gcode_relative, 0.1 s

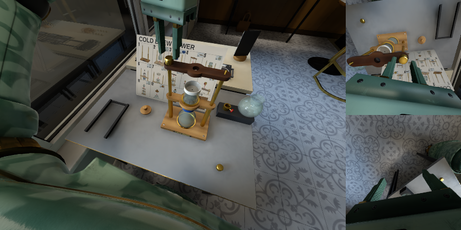R 474 -417 268, -2 -1 -100, -91 41 1, 98. L 477 157 348, 0 0 -100, 25 97 0, 38. Base. Head 22 57. Camera 189 27 512, 51 21 -84, 38 -92 0

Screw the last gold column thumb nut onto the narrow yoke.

T1 G91 G1 X-2.0 Y12.0 Z-8.2 A-0.1 B0.0 C2.2 S76.6
T2 G91 G1 X1.7 Y6.6 Z8.7 A0.2 B-0.5 C1.0 S38.2
